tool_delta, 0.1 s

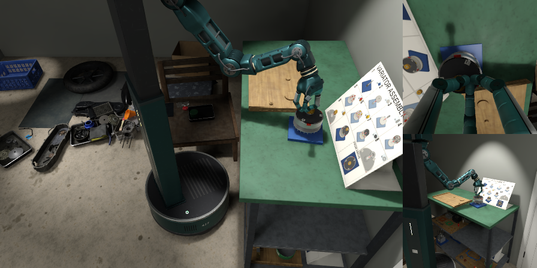R 362 826 914, 0 100 0, -66 0 75, 0, tips 0 -9 151, 7 4 152, -7 4 151. Base. Camera 964, -4 72 69, 100 6 0

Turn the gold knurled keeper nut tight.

R481511502499500500500t500504499i495497497m504497498 B500500500
